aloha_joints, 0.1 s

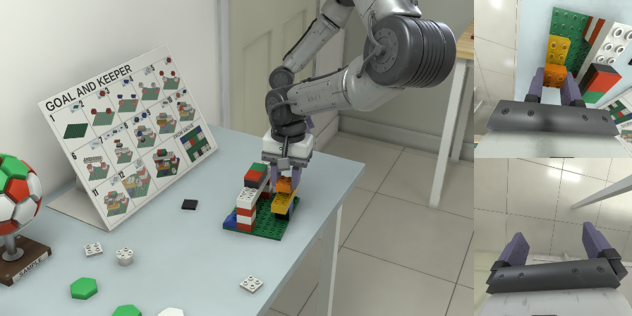R joints -48 1 3 86 25 -66 1, -101 -195 684, -37 36 -85, 37 90 22, 94. L joints -18 65 -57 126 14 -61 129, 105 315 847, 0 0 -100, 86 -51 0, 31. Torso joints 523. Base. Camera 393 1302 1492, -16 -85 -50, -98 19 -1
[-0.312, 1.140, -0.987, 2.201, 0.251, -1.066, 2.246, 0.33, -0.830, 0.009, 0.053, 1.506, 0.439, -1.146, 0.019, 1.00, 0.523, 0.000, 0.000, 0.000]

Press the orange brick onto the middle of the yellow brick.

[-0.312, 1.139, -0.987, 2.201, 0.250, -1.066, 2.245, 0.00, -0.830, 0.009, 0.053, 1.506, 0.440, -1.146, 0.019, 1.00, 0.523, 0.000, 0.000, 0.000]
